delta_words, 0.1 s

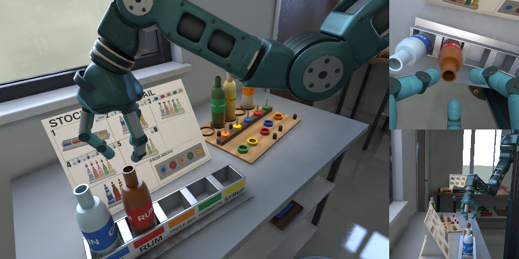R -143 236 331, -1 100 0, 95 1 30, 43, tips 0 -29 152, 26 15 152, -26 15 152. Base. Camera 503, -3 52 85, 100 6 0

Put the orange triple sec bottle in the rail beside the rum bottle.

R right 26 up 10 away 44 tipaway 1 cw 2 open 2t500499500i500501500m499501500 B500500500
